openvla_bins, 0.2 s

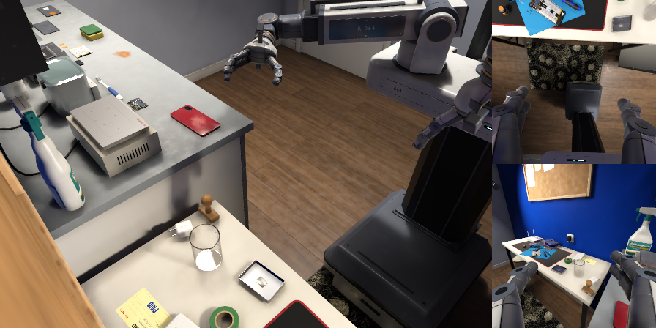R 14 -221 942, -22 74 -63, -98 -18 13, 108, tips 0 -63 146, 12 62 147, -12 62 147. L 350 -1 596, 3 74 67, -65 -49 58, 126, tips 0 75 145, 12 -74 147, -12 -74 147. Camera 783, -3 -74 -67

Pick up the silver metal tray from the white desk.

126 163 119 138 135 129 202 128 132 130 128 125 129 128 125 129 128 128 128 128 128 128 255 128 128 128 128 128 128 128 128 128
